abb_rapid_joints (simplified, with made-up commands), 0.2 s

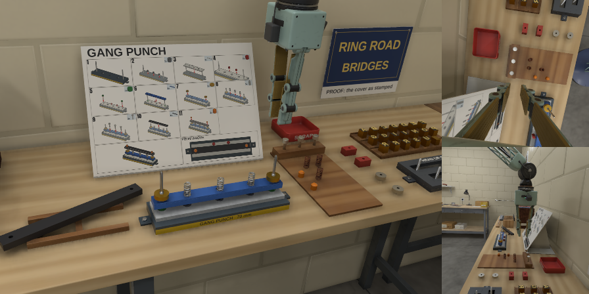R joints -10 49 78 1 54 -80, 935 171 146, 0 1 -100, -100 0 0, 32. Torso joints 162. Camera 142 645 533, 81 -33 -48, -35 -94 6
MoveAbsJ [-10.5,48.6,77.8,0.8,53.8,-80.2], v10, fine, tool0;
g_MoveTo 31.6;
Set_torso [162.3];

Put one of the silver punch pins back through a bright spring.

MoveAbsJ [-8.8,50.3,77.4,-0.1,52.0,-81.3], v300, fine, tool0;
